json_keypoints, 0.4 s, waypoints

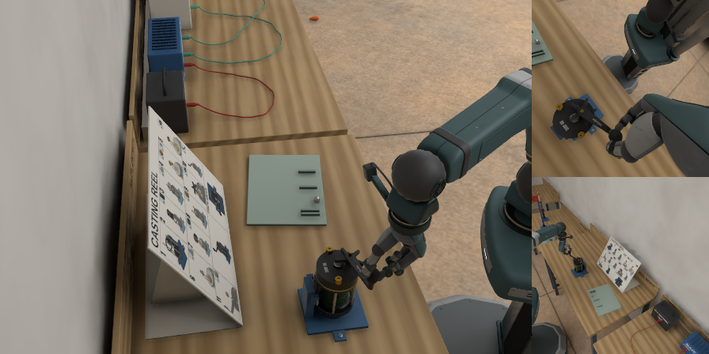R 409 390 197, 50 28 -82, -70 -42 -57, 11, tips 15 28 124, 16 64 125, 6 45 63. Base. Camera 458 1038 969, 17 -73 -66, -97 -22 0
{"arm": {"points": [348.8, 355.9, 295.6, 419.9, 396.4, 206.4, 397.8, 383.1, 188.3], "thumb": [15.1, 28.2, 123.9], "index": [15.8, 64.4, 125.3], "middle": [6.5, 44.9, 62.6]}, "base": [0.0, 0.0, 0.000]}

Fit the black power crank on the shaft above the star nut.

{"arm": {"points": [346.6, 341.3, 293.8, 408.0, 387.9, 201.4, 395.1, 377.8, 189.9], "thumb": [17.3, 38.2, 122.1], "index": [17.4, 53.9, 122.3], "middle": [6.5, 44.9, 62.5]}}
